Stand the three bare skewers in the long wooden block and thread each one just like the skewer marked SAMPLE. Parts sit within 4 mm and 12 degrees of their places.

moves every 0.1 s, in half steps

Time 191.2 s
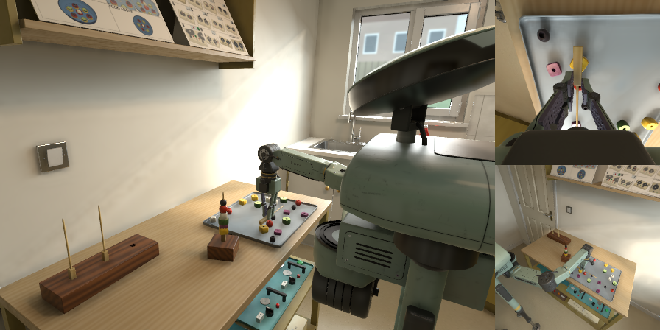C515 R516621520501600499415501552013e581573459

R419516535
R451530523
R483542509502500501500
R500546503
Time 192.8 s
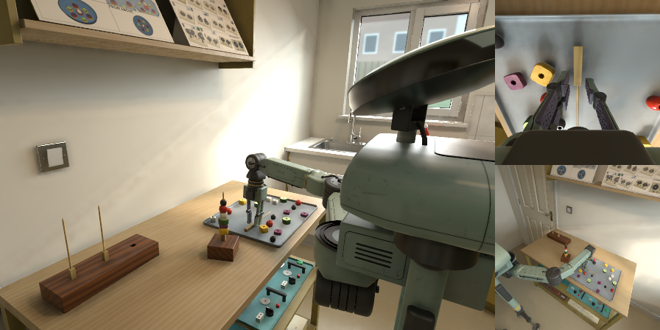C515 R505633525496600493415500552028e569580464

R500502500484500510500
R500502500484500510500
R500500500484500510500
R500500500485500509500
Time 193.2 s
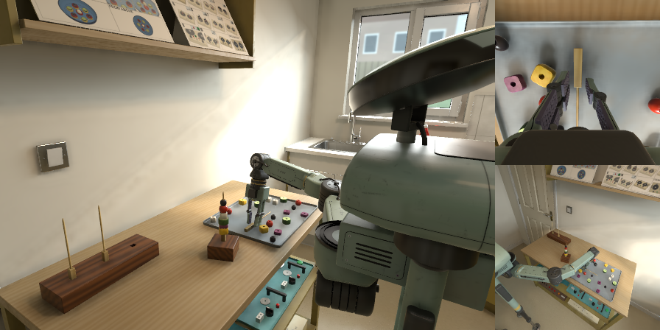C515 R505633525488597481415500552028e567583465

R502502501485500509500
R500502500485500509500
R502502501487500507500
R500502500488500506500
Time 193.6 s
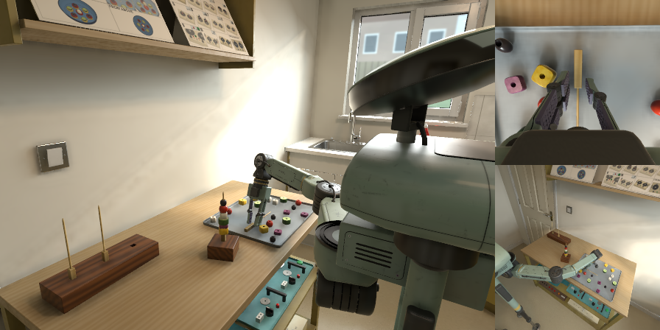C515 R505633525483594472415500552028e562586466

R500502500493502505500
hold
R500502500500500500500
hold
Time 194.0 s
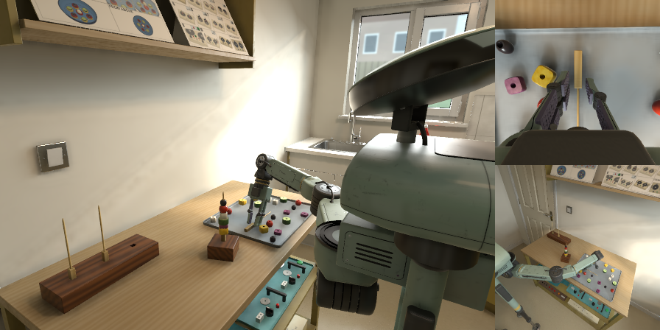C515 R505633525480593468415500553028e561586466

hold
R500502500500500500472
hold
hold
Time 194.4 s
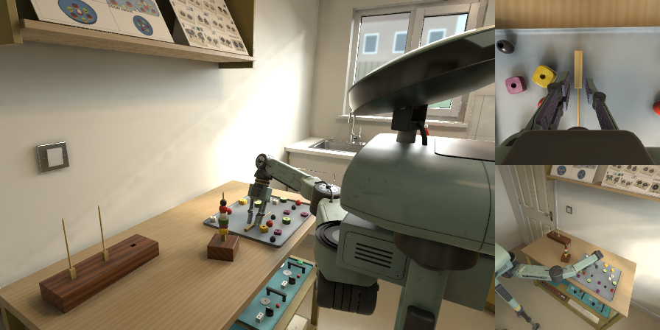C515 R505633525480593468415500553024e561586466

hold
hold
hold
hold
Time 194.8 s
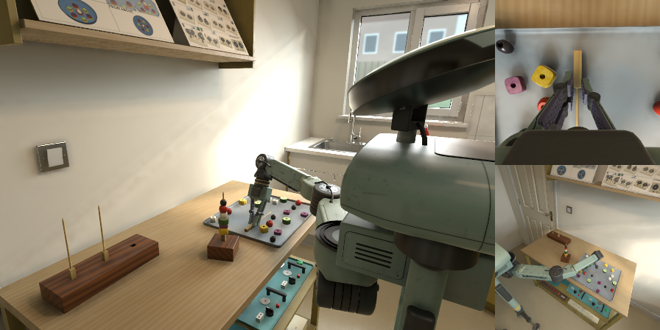C515 R505633525480593468415500553013e561586466

hold
hold
hold
R499474502500496500500
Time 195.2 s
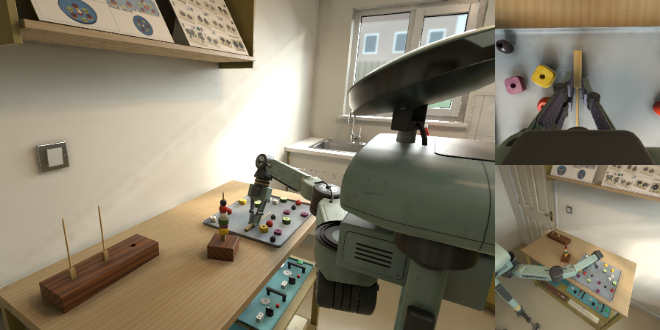C515 R505633525480593468415500553013e561586466

R496448499503490500500
R480430490508482496500
R466432478515476491500
R451450469520474490500
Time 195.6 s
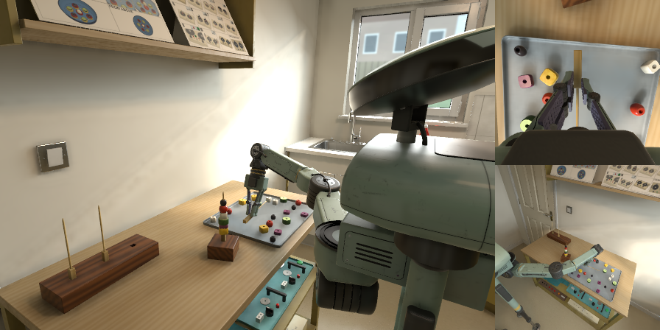C515 R501621523487595472409500542013e557579466

R440472463523472490500
R435484459525472491500
R431486458526472493500
R435486459527474495500
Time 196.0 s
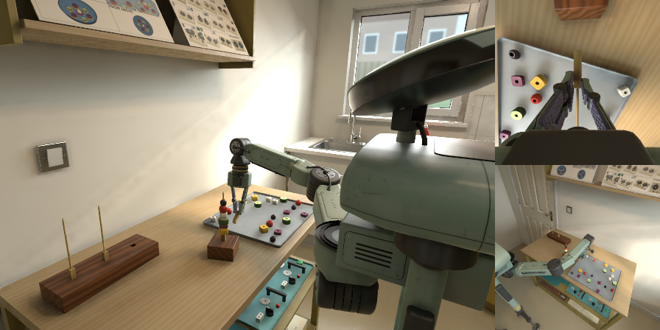C515 R488616515498599488403501523013e557572465

R437486460525474497500
R438486459527474498500
R437486460527474498500e491486495
R438488459527474501500
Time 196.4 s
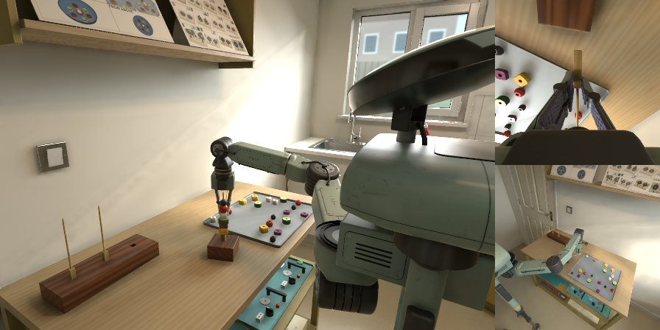C515 R474613506501600508400500503013e555568463

R435488459527472501500
R437486458528472504500
R438486459526472505500
R440488460526474505500
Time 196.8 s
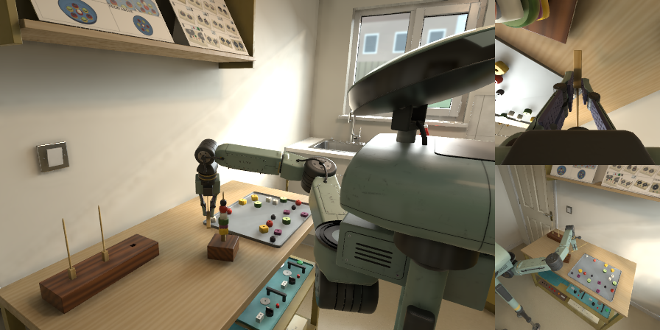C515 R461610497495596529402500482013e552564462

R440488460526474505500
R441490461527474508500e486512504
R441488461525472510500e485524509
R441490461524472511500e486514504
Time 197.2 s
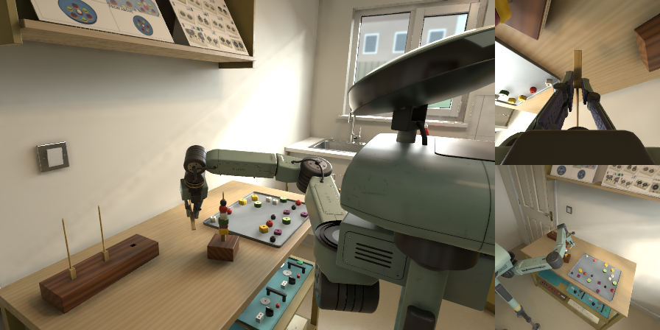C515 R449608490484589543406500466013e548565463

R441490461524474511500
R442490464524474514500
R442490464523472516500
R440490463523472516500
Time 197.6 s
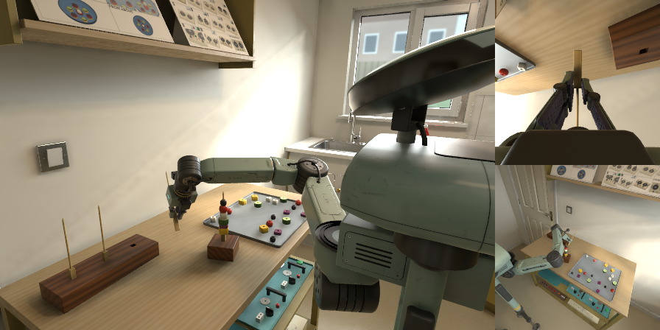C515 R435605481464576554416500445013e546565463

R441490461522474517500
R440490463521472519500
R440490463519472520500
R442490467519472520500
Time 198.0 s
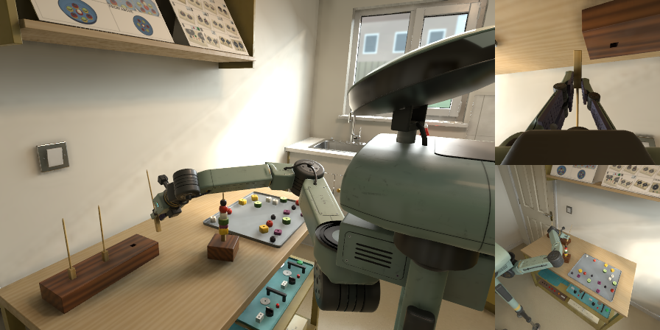C515 R422603473444561556429500430013e543567463

R440490466519472520500
R442490467518474522500
R446492468515476522500
R462506477511480519500
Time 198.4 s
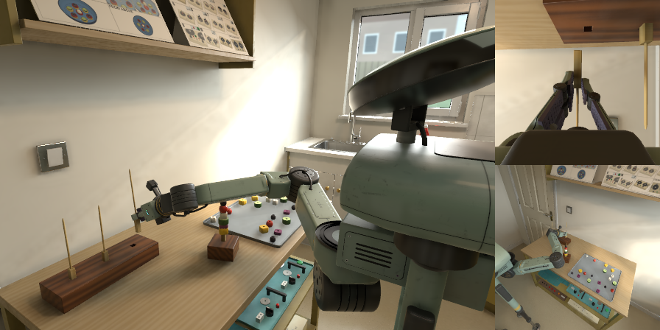C515 R411601466428546552442500419013e540574465

R479518488507486513500
R492516497
hold
hold
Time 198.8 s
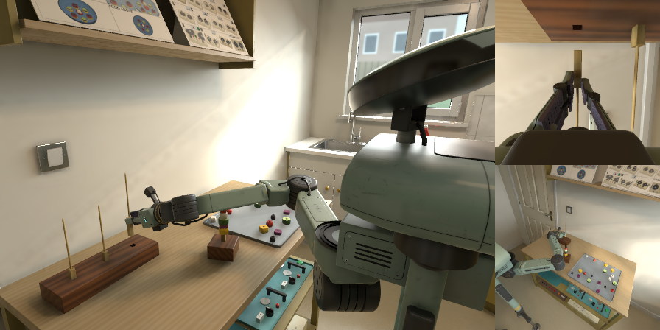C515 R407604464420538547449500414013e540579466

R499500502500500500500
R499500502
hold
hold
R504518498e506504502
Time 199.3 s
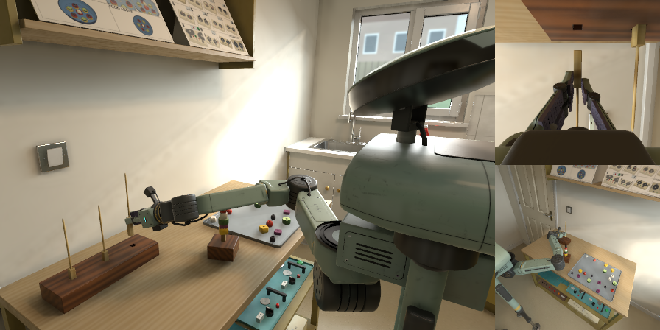C515 R406604464420538547449500414013e540579466

R507536498
R507538498
R504532498
R501524498
